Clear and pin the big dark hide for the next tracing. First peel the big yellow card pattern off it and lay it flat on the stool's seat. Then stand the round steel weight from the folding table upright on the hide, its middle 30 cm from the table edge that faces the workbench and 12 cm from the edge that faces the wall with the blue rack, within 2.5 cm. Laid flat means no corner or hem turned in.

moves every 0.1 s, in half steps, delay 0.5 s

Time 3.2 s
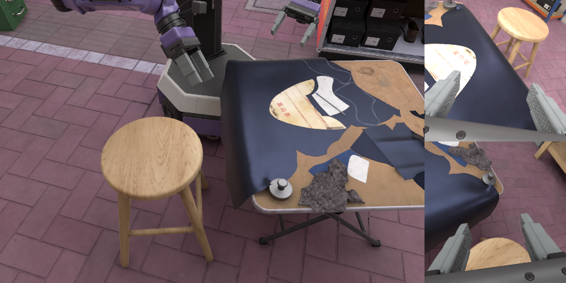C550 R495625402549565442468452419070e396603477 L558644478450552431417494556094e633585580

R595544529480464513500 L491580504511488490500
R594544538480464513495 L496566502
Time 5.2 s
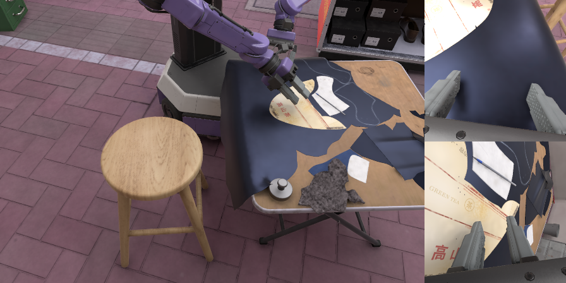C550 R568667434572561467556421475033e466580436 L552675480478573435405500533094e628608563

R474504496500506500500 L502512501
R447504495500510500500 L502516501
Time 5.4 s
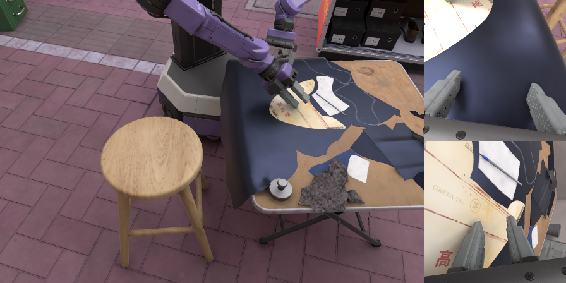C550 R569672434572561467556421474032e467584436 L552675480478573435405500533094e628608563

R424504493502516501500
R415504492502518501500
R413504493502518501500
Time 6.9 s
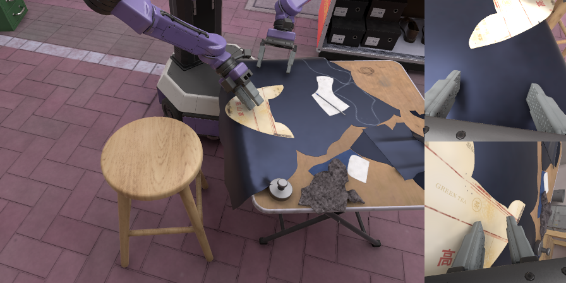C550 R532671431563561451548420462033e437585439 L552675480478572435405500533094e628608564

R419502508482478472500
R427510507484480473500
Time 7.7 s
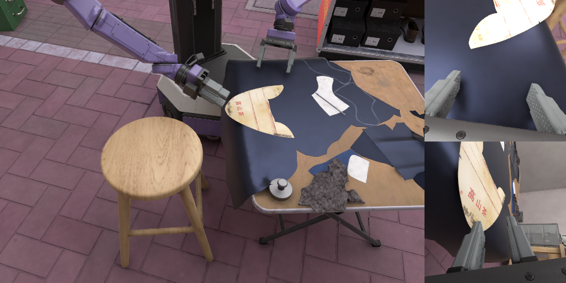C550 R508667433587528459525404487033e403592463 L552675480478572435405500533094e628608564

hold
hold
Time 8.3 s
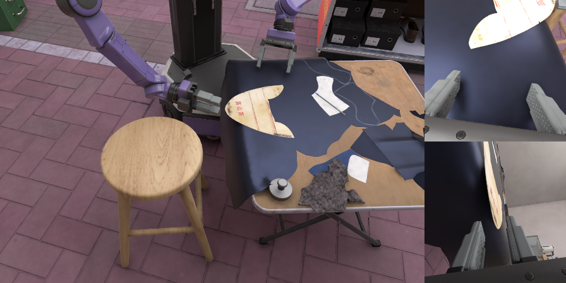C550 R504676435594509467508400497033e415596451 L552675480478572435405500533094e628608564

hold
R517502492
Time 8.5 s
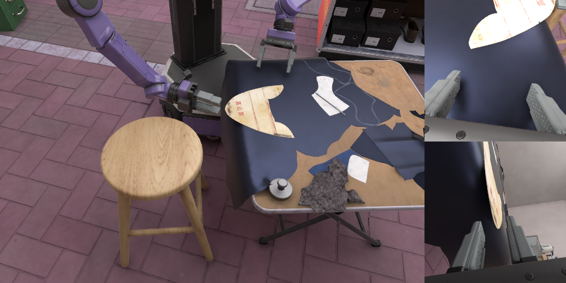C550 R505676435594509467508400497033e415596451 L552675480478572435405500533094e628608564

R537504486
R550506480
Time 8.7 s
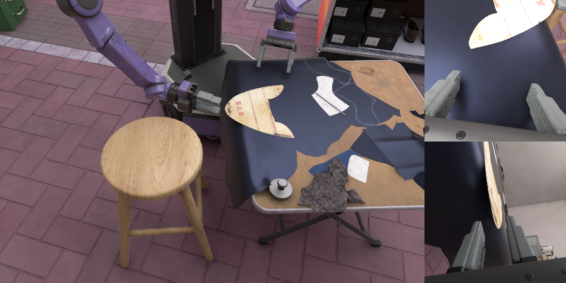C550 R504676435594509467508400497033e415596451 L552675480478572435405500533094e628608564

R550506480
R536506485
R519504493
hold
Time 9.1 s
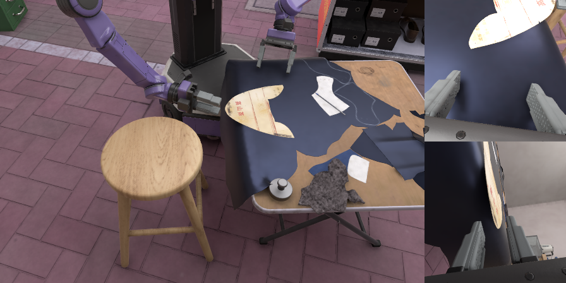C550 R505676434594509467508400497033e415596451 L552675480478572435405500533094e628608564

R501500498500500500467
hold
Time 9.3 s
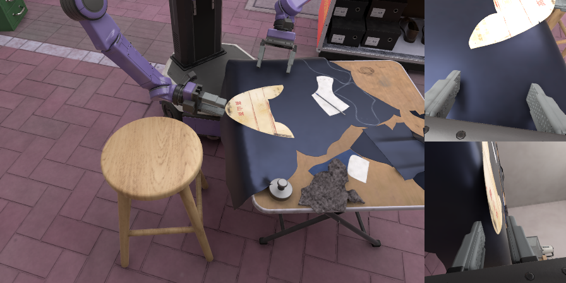C550 R510676433594508467508400497033e419597448 L552675480478572435405500533094e628608564

hold
hold
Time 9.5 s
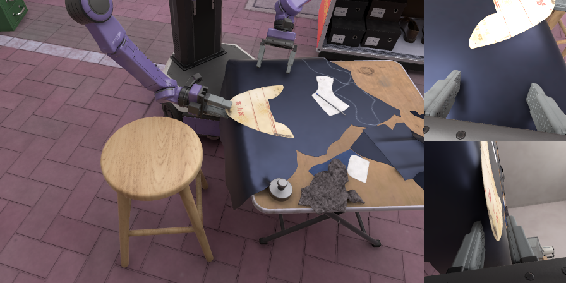C550 R514676431594508467508400497033e423598446 L552675480478572435405500533094e628608564

hold
hold
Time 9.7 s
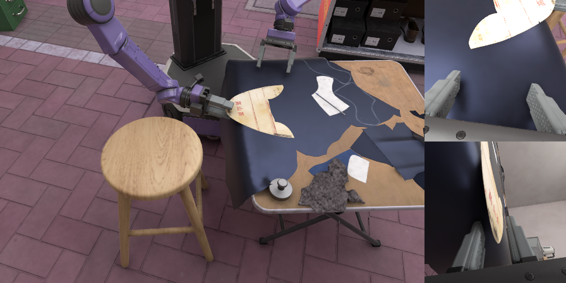C550 R514677431594508467508400497033e423598446 L552675480478572435405500533094e628608564

hold
hold
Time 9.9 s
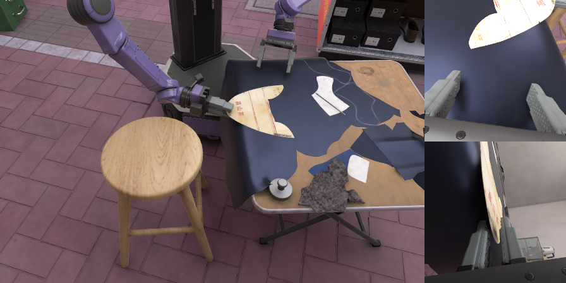C550 R514677431594508467508400497003e423598446 L552675480478572435405500533094e628608564

hold
R501502498
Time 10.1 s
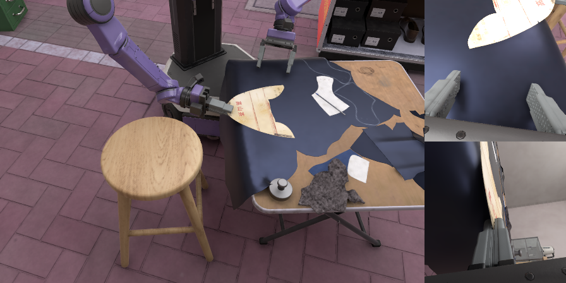C550 R514677431594508467508400497002e423598446 L552675480478572435405500533094e628608564

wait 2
R494478501
R485450505
R475416506
R467398508
R451396500501504498500e364490646
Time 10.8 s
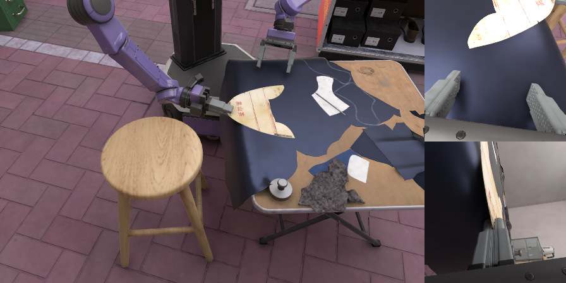C550 R514677431594508467508400497002e423598446 L552675480478572435405500533094e628608564

R430410487499508497500
R402444467498514499500
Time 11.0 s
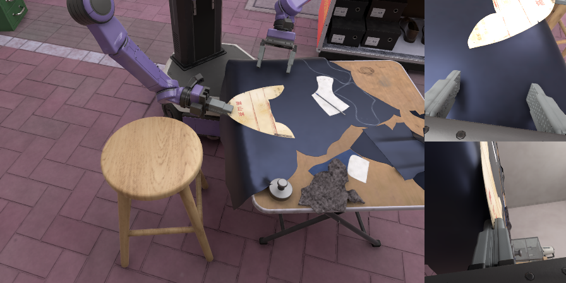C550 R514676431594508467508400497002e422597446 L552675480478572435405500533094e628608564

R388474453498518499500
R380496446500520500500
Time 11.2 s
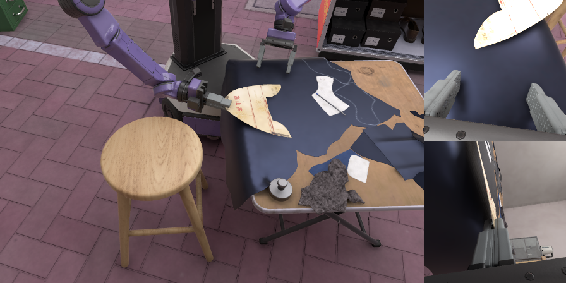C550 R512669431594509467508400497002e415593451 L552675480478572435405500533094e628608564

R380504444500520500500
R381506442500520500500e488486542
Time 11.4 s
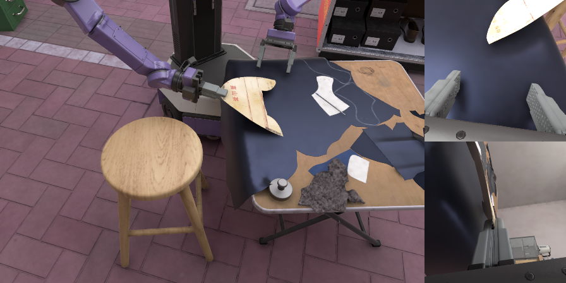C550 R508659432594509466508400497002e402592463 L552675480478572435405500533094e628608564

R381506442498522499500e490488534
R380506444499522497500e494496529
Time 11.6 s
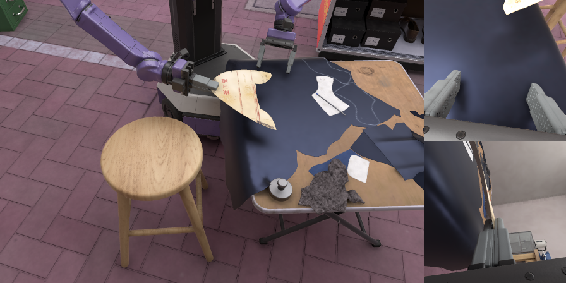C550 R500652430592508462508400497002e393592478 L552675480478572435405500533094e628608564

R380506444499522497500
R380506444500522500500
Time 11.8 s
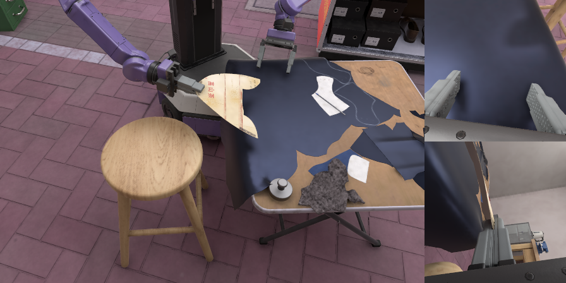C550 R489651425590508457507400497002e390590486 L552675480478572435405500533094e628608564

R381508445500522500500
R381516452500520500500
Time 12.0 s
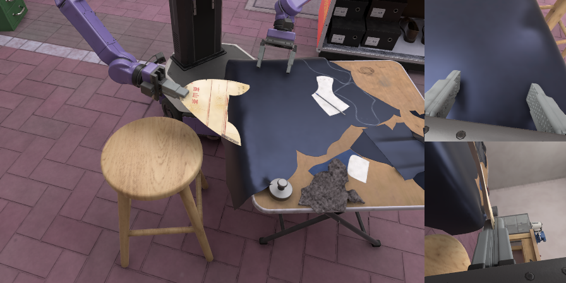C550 R478652420587508451507400496002e389588490 L552675480478572435405500533094e628608564

R384526463498518499500e505498477
R396546485500514500500e509508470
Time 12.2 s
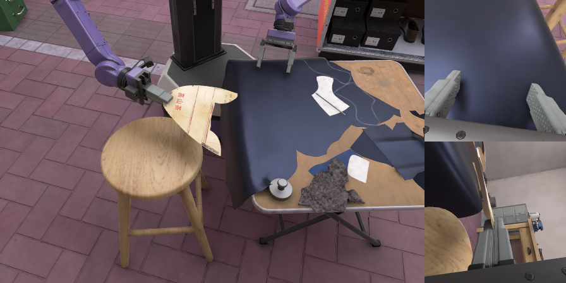C550 R467652415583508445507400496002e388587492 L552675480478572435405500533094e628608564

R410564505e510522466
R426574520
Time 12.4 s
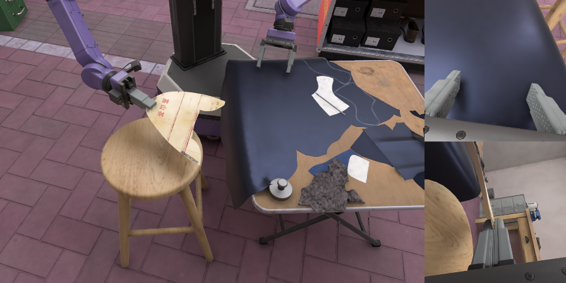C550 R455652409580507440506400496002e388587494 L552675480478572435405500533094e628608564

R437576525
R455568519
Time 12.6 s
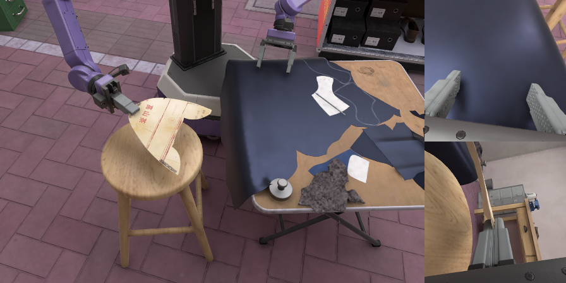C550 R444653405576507435506400495002e388586494 L552675480478572435405500533094e628608564

R471558513e520532456
R485550505e517536468
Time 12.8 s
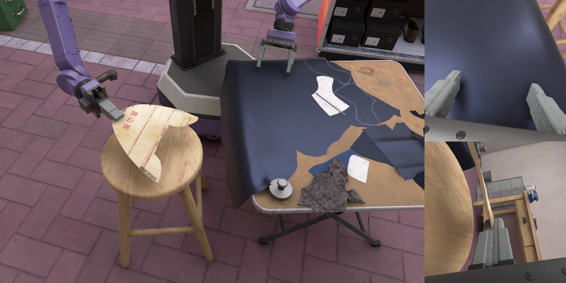C550 R434657403573507431505400495002e388586491 L552675480478572435405500533094e628608564

R492544502500500500527e513538487
R497530501e508528495
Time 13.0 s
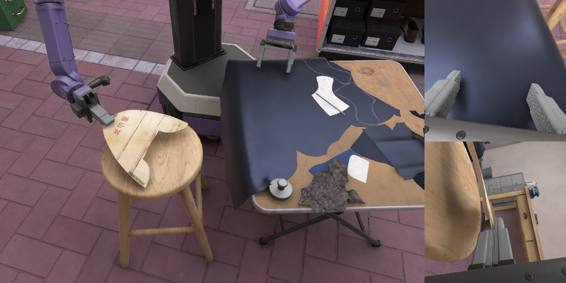C550 R426663404572507431505400495002e389589488 L552675480478572435405500533094e628608564

hold
R502506501
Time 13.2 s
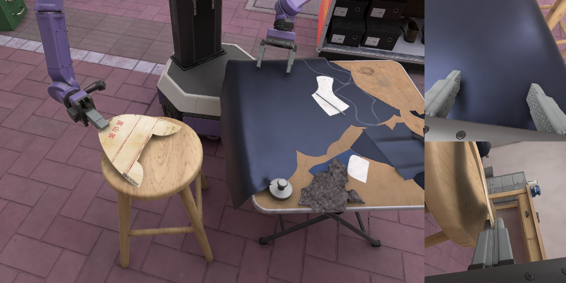C550 R421670407572507431505400495002e391592483 L552675480478572435405500533094e628608564

hold
hold
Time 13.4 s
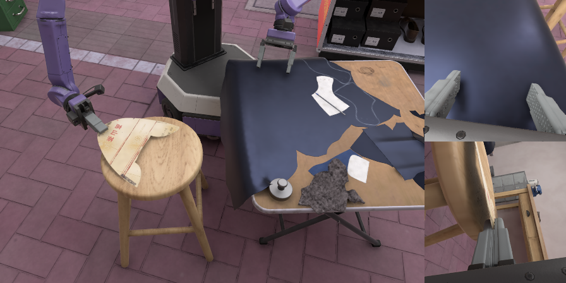C550 R420675407572506431505400496002e393595480 L552675480478572435405500533094e628608564

hold
hold
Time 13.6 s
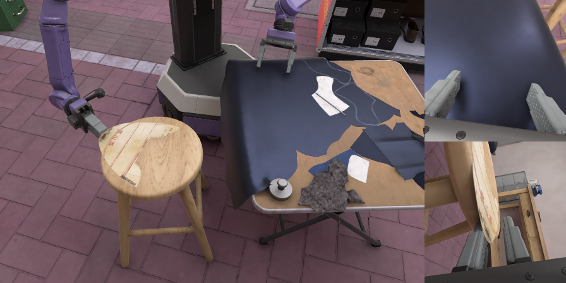C550 R419678407572506431504400496029e394599479 L552675480478572435405500533094e628608564

R482500517
R465498533502502501500
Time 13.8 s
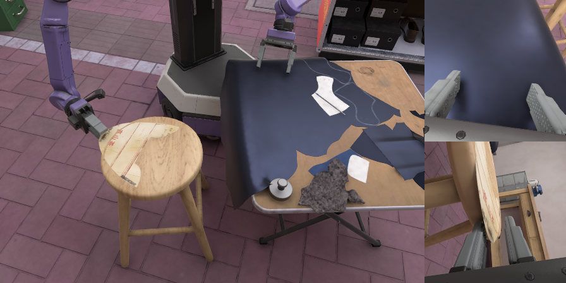C550 R419678408572506431505400496029e394599479 L552675480478572435405500533094e628608564

R463488533504502505500e491470506
R479478522507500507500e490458505
R490472513509500508500
R494468510511500509500
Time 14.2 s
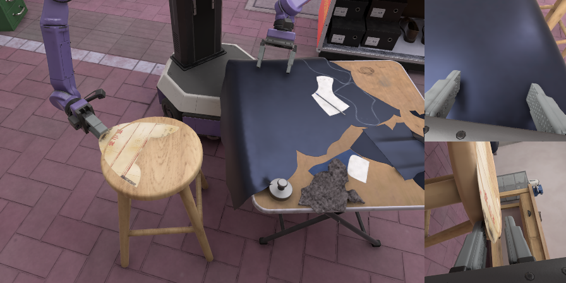C550 R419678408572507431505400496029e394599479 L552675480478572435405500533094e628608564

R507462500515500514500
R531456484520498522500
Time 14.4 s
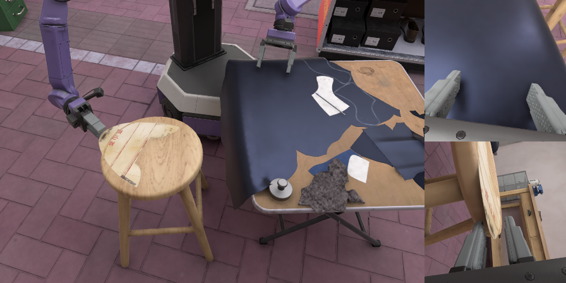C550 R416678410571507430505400495029e393598480 L552675480478572435405500533094e628608564

R562462465524498526500
R583478450524500526500
